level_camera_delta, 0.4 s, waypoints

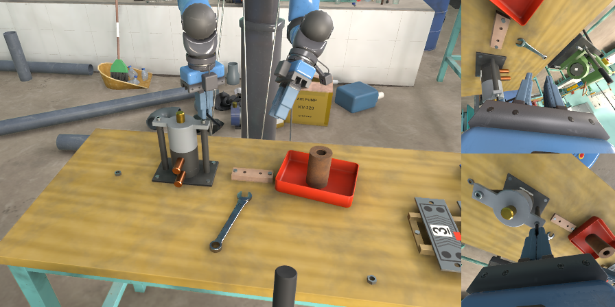R -73 456 821, 0 100 0, 85 0 52, 6. L 106 436 776, -42 74 -52, 28 -44 -85, 26. Base. Camera 662, -1 58 81, 100 2 0

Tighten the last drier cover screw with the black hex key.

R498500500500524500495 L499500500 B500500500
